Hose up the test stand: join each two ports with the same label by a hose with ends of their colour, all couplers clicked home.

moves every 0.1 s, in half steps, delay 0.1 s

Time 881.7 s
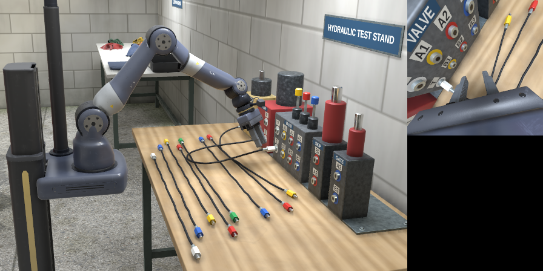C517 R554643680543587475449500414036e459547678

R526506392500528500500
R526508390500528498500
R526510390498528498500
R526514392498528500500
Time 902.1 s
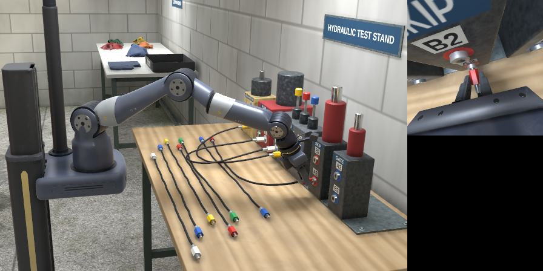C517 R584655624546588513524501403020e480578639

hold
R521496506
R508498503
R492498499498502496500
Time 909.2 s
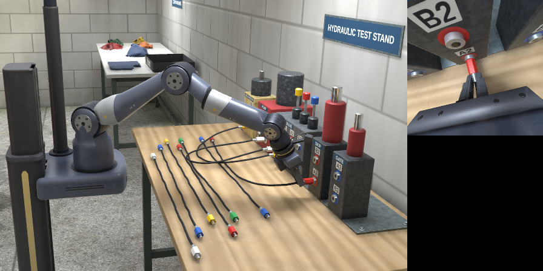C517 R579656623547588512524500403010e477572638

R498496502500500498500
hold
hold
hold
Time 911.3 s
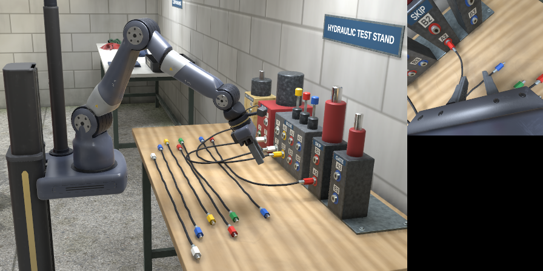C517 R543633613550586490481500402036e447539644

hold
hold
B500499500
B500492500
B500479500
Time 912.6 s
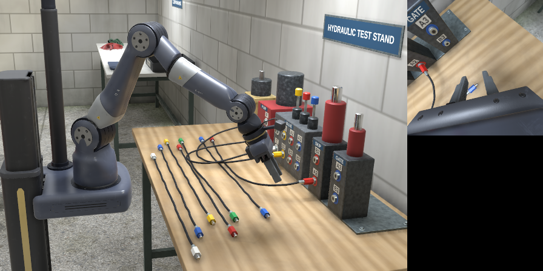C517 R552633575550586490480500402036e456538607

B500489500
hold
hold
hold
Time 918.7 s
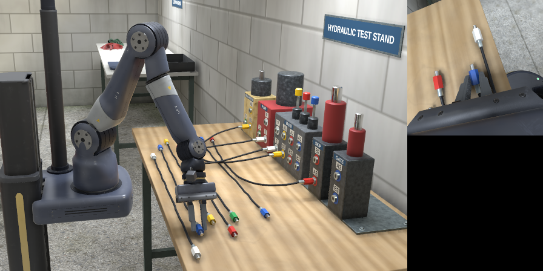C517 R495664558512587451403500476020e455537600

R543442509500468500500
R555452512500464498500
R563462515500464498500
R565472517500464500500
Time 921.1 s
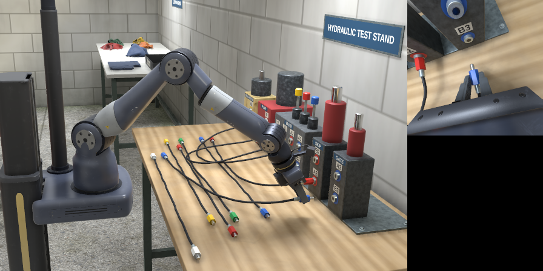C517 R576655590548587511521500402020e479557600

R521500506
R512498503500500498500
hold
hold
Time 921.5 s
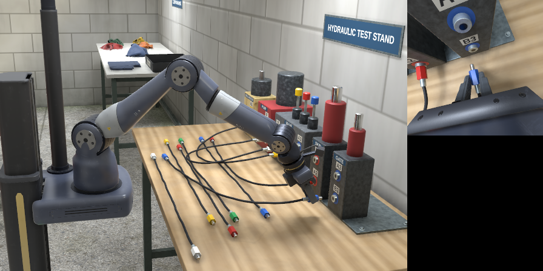C517 R581655591548587512523500403020e483562601

hold
hold
hold
R498496498
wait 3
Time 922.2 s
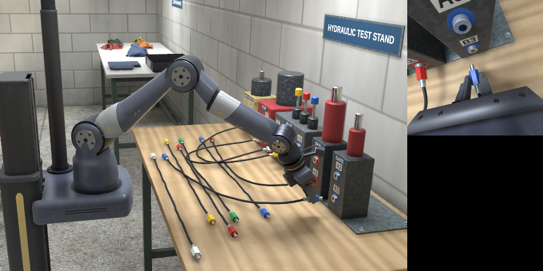C517 R582655591548587512523500403020e483562601

R504498496
R513498491498498500500
R517498490
R521496494
R520498498
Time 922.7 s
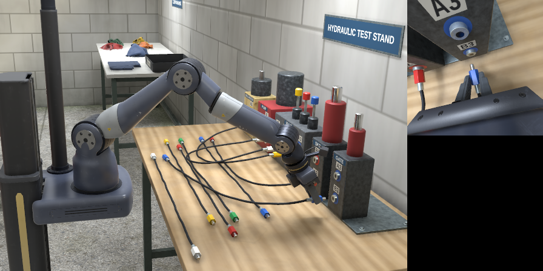C517 R584655589548587511524500403020e484564600

R518498502
R518498504
R520496504
R524496504
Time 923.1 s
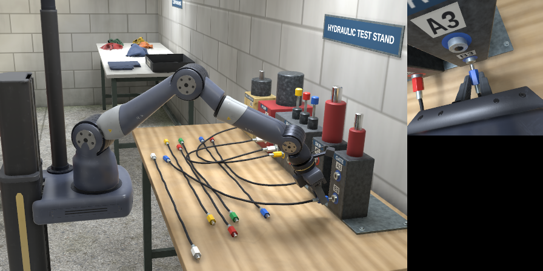C517 R589655590548587511524500403020e487568600

R527496507500500498500
R533496507501500494500
R539496510
R539496508
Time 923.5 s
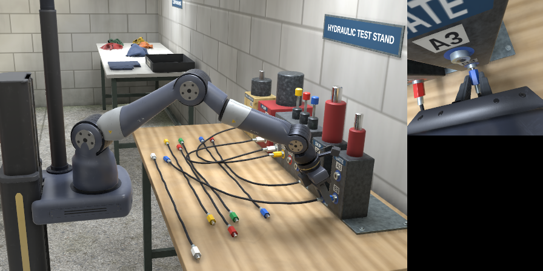C517 R592655590547588512524500403020e489572600

R531494507
hold
R527494507
R512496503501500492500
R496496500501500494500
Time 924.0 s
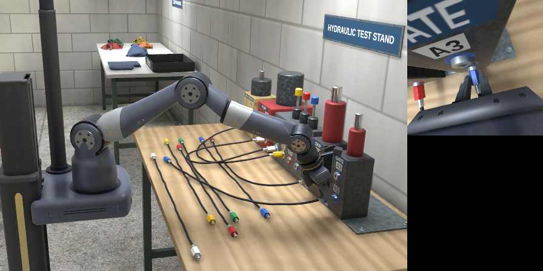C517 R593655591546588512524500403020e490574600

R492496499
hold
R494496499500500498500
hold
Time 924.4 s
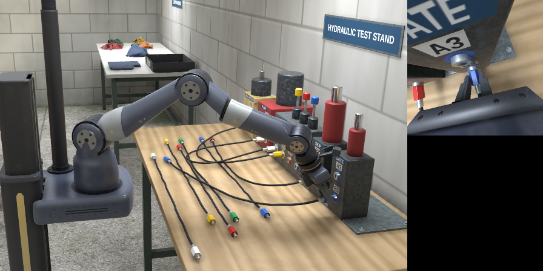C517 R593655591548587512524500403020e489571600

R494496499500500500516
R496496500
hold
R494488501
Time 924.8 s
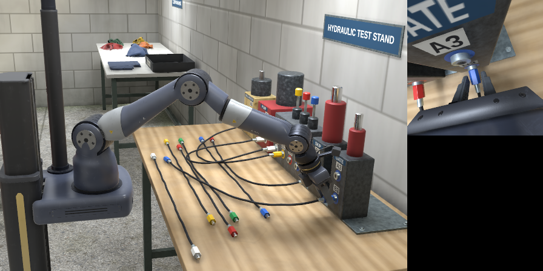C517 R593655590548587512524500403034e489571600

R482474500
R455456503
R430446513500498500500
R412454531500490500500
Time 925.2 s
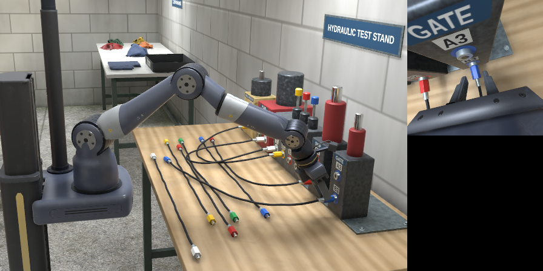C517 R588650591548587512524500403036e485565601

R409474547500482500500
R409486561500474500500
R408492569500466500500
R412494571500464500500
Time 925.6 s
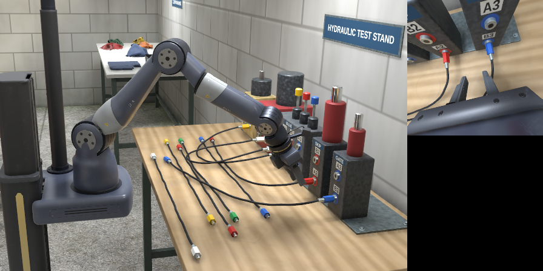C517 R569643600547587517536499407036e471548605

R414496573500464502500
R414498577500464502500
R416498578502464500500
R418498578502464500500
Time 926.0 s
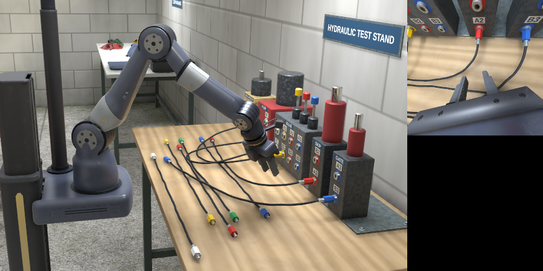C517 R549643617540587529560499420036e461539610

R419498578500464502500
R419498580500464502500
R419498580502464500500
R420500578502464500500
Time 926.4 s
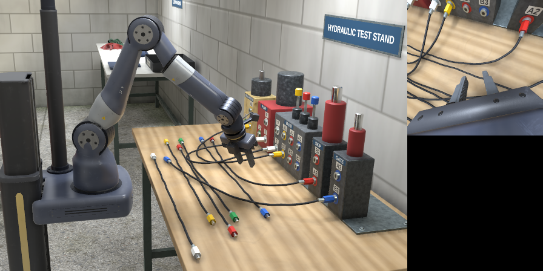C517 R531642634531587539579499439036e453534615

R420502578500464500500
R419502580500464502500
R419502580500466502500
R419502580502464500500
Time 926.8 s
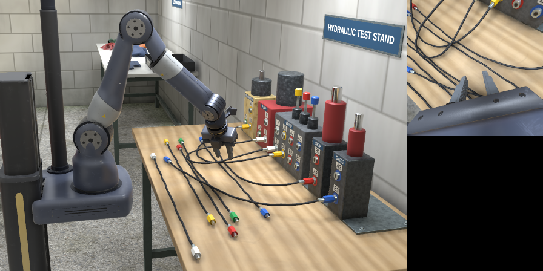C517 R514643651519587546593499463036e445530620

R419504580502464500500
R421506578500464500500
R421506578500464500500
R421508578502466502500
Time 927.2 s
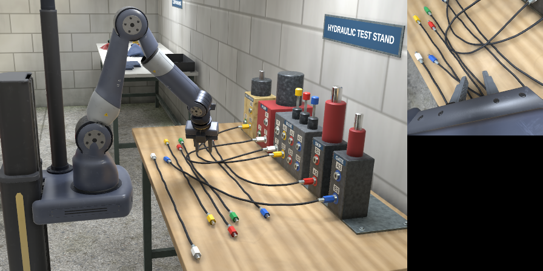C517 R496644669506587549599499489036e440529626

R421510578502466502500
R422514576502464500500
R422518576502464500500
R426524573500464500500
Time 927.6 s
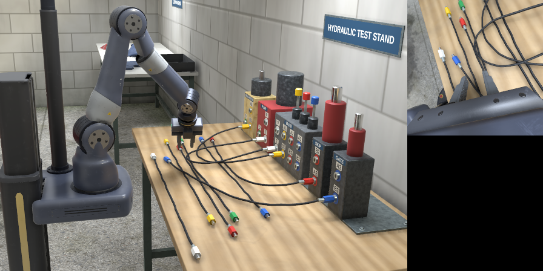C517 R478647686493587549599499516036e438529633

R433528567500466500500
R448532551502470502500
R469532531502478502500
R484524514500488500500
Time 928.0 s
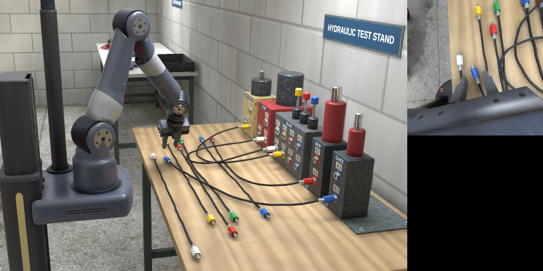C517 R464653701480587546591500540036e440532643

R493514505
hold
R502500498502500500500
hold
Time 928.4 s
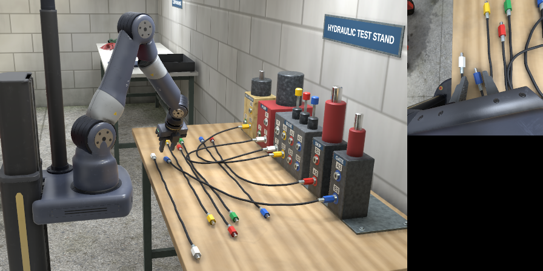C517 R462656703478587544589500545036e442534647

hold
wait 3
R500500496
hold
hold
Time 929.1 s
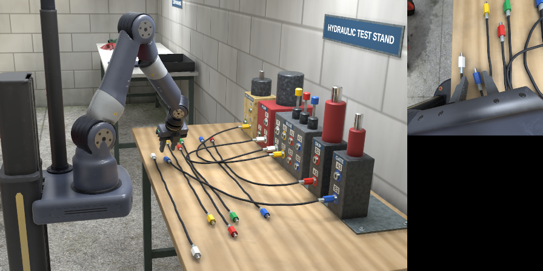C517 R462657703478587545589500545036e443534647

hold
R500508498500500500497
R500520496
R500530496
R502534498500500500500
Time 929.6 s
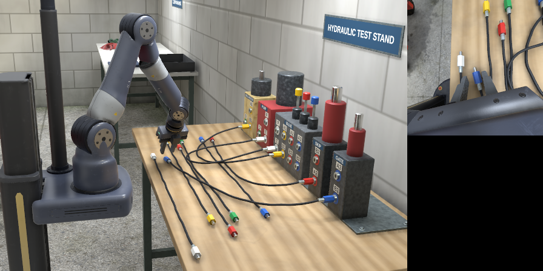C517 R462659703477587545589500545033e444535648

R500534498
R500532498
R500522498
R500510498
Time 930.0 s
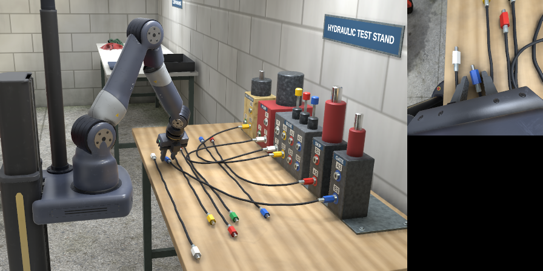C517 R462667703477587545589500546033e449540652

hold
hold
R498500498500500500467
hold
hold
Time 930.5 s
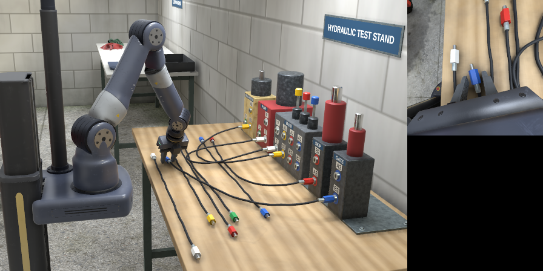C517 R462668703477586545589500545033e450541653

R502502500
hold
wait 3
R502492500
R504478498
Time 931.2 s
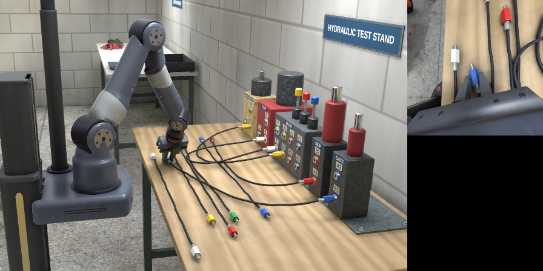C517 R462668702477586545589500546020e450541653

R508454497500506500500
R519436496500514500500
R537434494500524500500
R551442489500532500500
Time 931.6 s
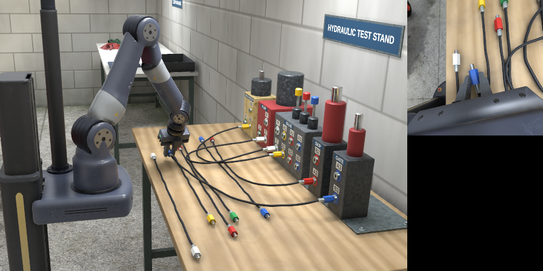C517 R465659702480587546591500541020e445536648

R562454480500536500500
R569464475500538498500
R574474469500538498500
R570482465500538500500
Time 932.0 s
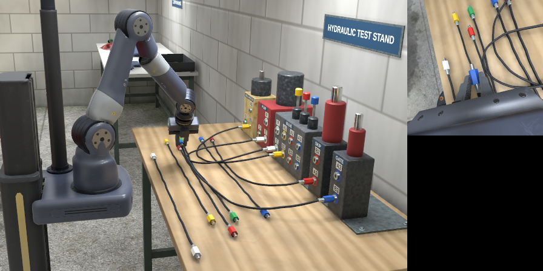C517 R478649699493587549599500515020e441531640

R571486459500538500500
R569490457500536500500
R569492455500536500500
R567494453500538500500
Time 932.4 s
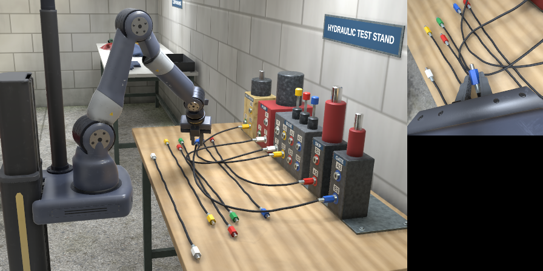C517 R494646690506587550599500487020e442531635

R566496449498538498500
R566498449498538498500
R566498449500538500500
R564500448500538500500
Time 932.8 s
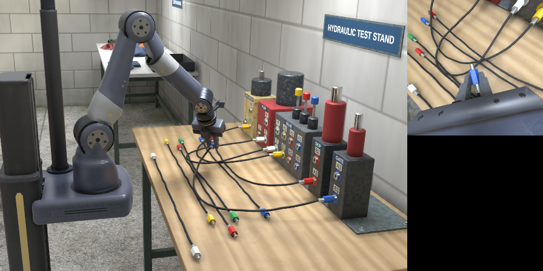C517 R509645680521587545591500459020e445531632

R564502446500538500500
R564504448500538500500
R565506450500536498500
R567508453498536498500
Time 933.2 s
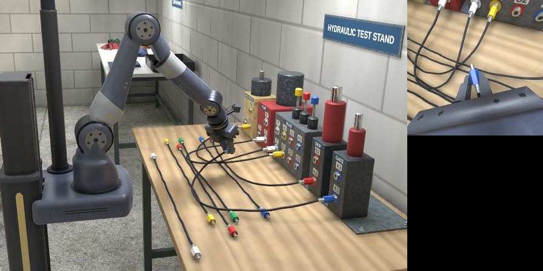C517 R523645669532587538575501434020e450533630

R569512457498538500500
R568516463500538500500
R569520471500538498500
R571522477500538498500
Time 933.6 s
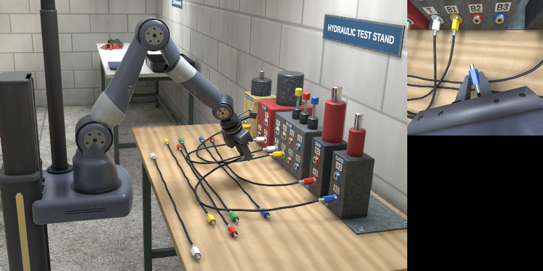C517 R539649659541587527554500416020e458537630

R572522487500536500500
R569522497500534500500
R560516504500524500500
R550508507500512500500
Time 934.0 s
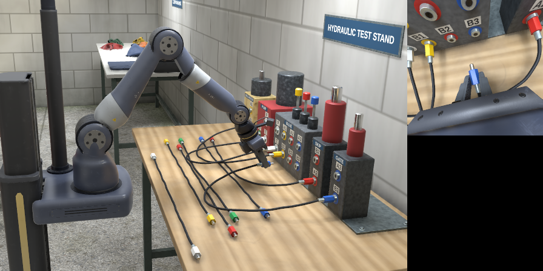C517 R555654657547587514529500404020e468545633

R538504506
R526500505
R514498501
R506498501
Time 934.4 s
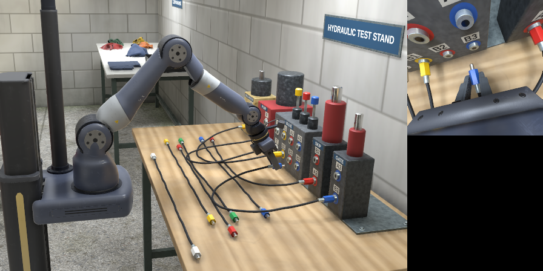C517 R564655658548587511524499403020e473551635

hold
hold
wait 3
R496496500
hold
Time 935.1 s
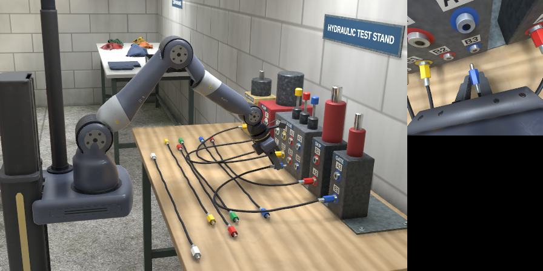C517 R565655658548587511524499403020e474551635

hold
hold
R507498493502502498500
R514498485
R520498484
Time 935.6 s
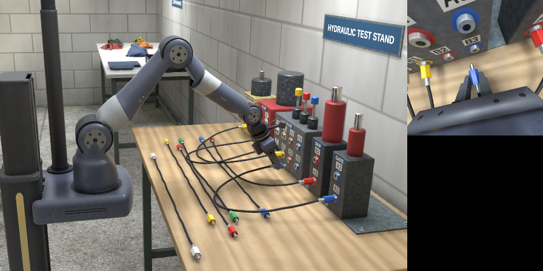C517 R565655658548587512523500403020e474551635

R521498488500500498500
R519500494
R518498498
R520498502
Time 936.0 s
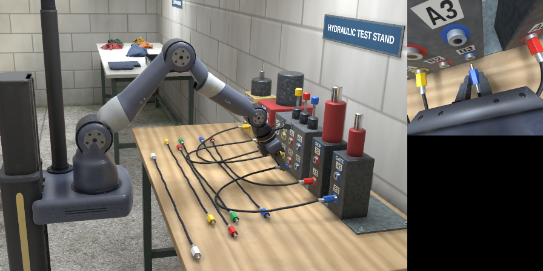C517 R570655656549586512523500403020e476553633

R522498504
R524496504500500498500
R528496505500500496500
R533496507503500494500
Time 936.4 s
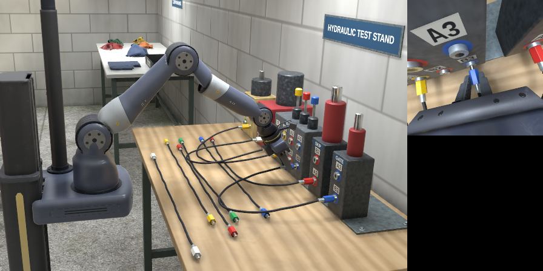C517 R574655657549587512523500403020e479556634

R539494508
R539494508
hold
R531494507
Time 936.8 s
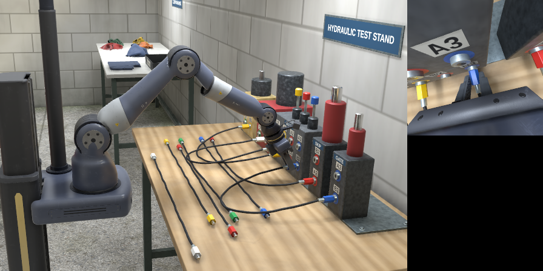C517 R577655657547587512523501403020e481559634

R528494505
R512496501501500492500
R496496498501500494500
R492496497
hold
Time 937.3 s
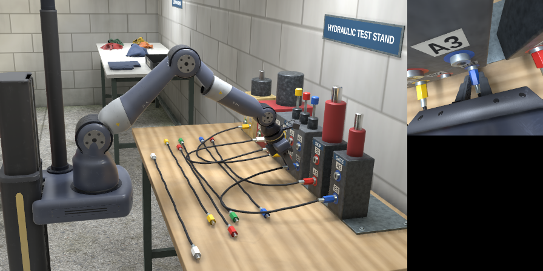C517 R576655657548587512524500403020e480558634

R494496497
hold
R494496497500502498516
R496496498
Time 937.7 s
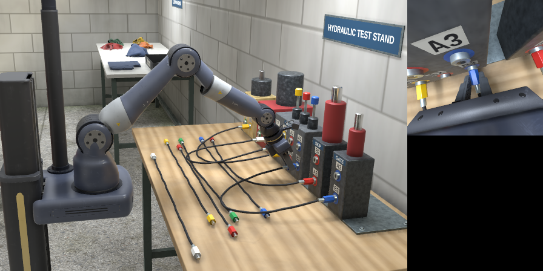C517 R576655657549586512524500403020e480557634

R498496498500500500500
R498492498
R492484497
R481470494
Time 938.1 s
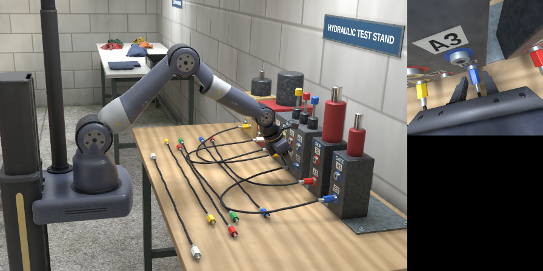C517 R576655657549586512523500403036e479557634

R469460489500502500500
R462458480500510500500
R459466474500518500500
R459476466500526500500
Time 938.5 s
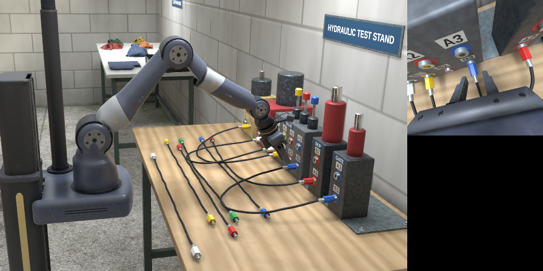C517 R570647654550586510520500402036e473550632

R460482456500534500500
R463486448500536500500
R467490446500534500500
R472494443500536500500
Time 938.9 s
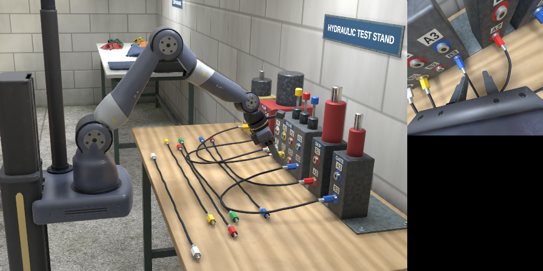C517 R562643645551586498497500400036e466543631

R474496441500536500500
R476498439500536500500
R478498437500536502500
R481500436500536502500
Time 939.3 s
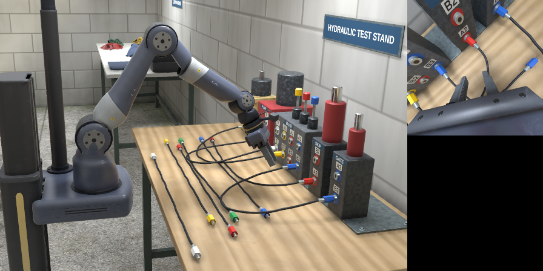C517 R556642633549586485470500405036e463540628

R480502438500536500500
R482502438500536500500
R482502438500536500500
R484504438500536500500
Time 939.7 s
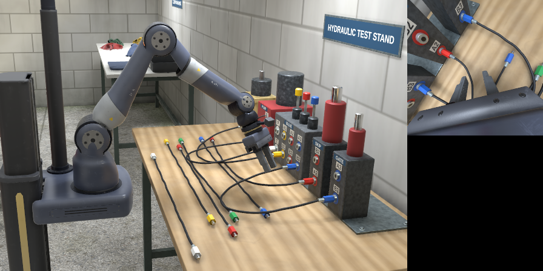C517 R552643619542586473445500416036e462540625

R484508440500534500500
R484510440500534500500
R484514440500536500500
R486518442500536500500
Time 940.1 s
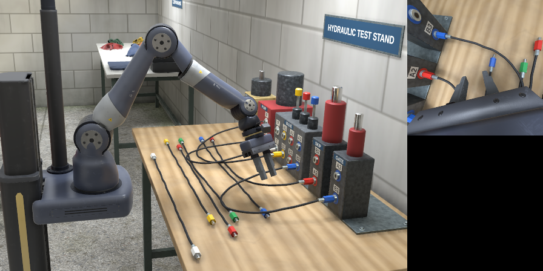C517 R549645605533586462425501434036e464541622

R486522444500536500500
R487530450500534500500
R488534461500534500500
R491534475500530500500
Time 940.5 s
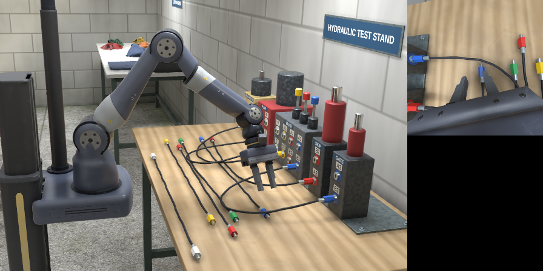C517 R546650593522587455410501457036e469545619

R493528487500522500500
R496516496500512500500
R498506498
R498502500
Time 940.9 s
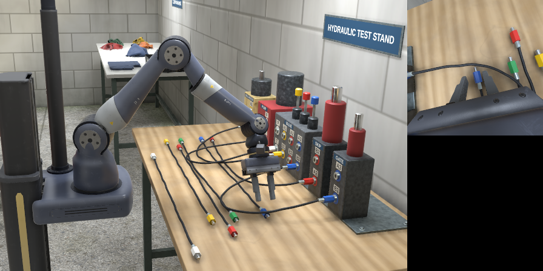C517 R545656590514587452404501473036e474549618

hold
hold
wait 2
R498514500500500502497
R498532500
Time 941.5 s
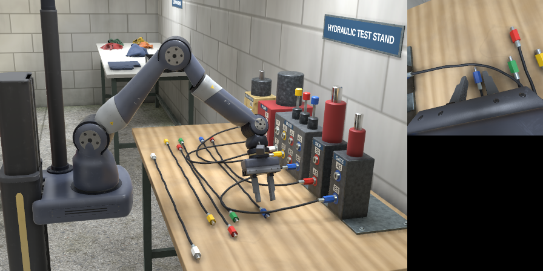C517 R545657590514587452404501474036e475550618

R498544500
R496544500500502500500
R496534500
R498516500
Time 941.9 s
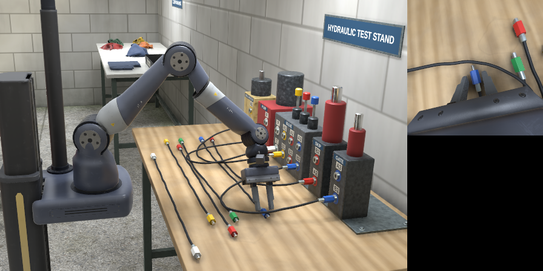C517 R545665590512587452403499474033e479554618

hold
R500500500
R500500500500500500467
hold
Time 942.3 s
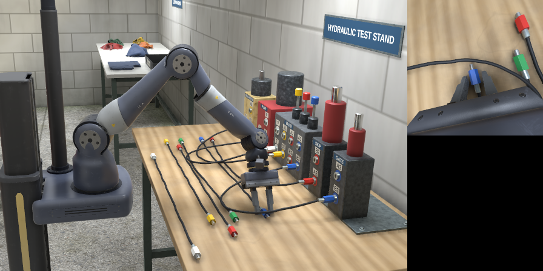C517 R545668590512587452403499475033e480556618

R498500498
hold
hold
hold
